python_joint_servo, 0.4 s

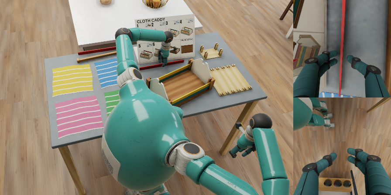R joints 81 100 -44 135 122 -98 67, 261 -295 1118, -1 0 -100, 99 -11 -1, 26, tips 0 -22 146, 12 21 146, -12 21 147. L joints 55 89 -63 88 91 -74 90, 420 533 895, 1 8 -100, -22 -97 -8, 23, tips 0 20 146, 12 -19 147, -12 -19 146. Torso joints 489. Base. Camera -376 -515 2090, 35 53 -77, 87 -50 5
right.servo_j([1.411, 1.742, -0.766, 2.354, 2.121, -1.717, 1.167])
right.gripper.move(0.026)
right.move_thumb(0.000, -0.022, 0.146)
right.move_index(0.012, 0.021, 0.146)
right.move_middle(-0.012, 0.021, 0.147)
left.servo_j([0.968, 1.552, -1.096, 1.530, 1.580, -1.299, 1.575])
left.gripper.move(0.023)
left.move_thumb(0.000, 0.020, 0.146)
left.move_index(0.012, -0.019, 0.147)
left.move_middle(-0.012, -0.019, 0.146)
torso.move(0.489)
base.move(0.000, 0.000, 0.000)

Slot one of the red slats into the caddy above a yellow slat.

left.servo_j([0.963, 1.541, -1.115, 1.523, 1.574, -1.275, 1.578])
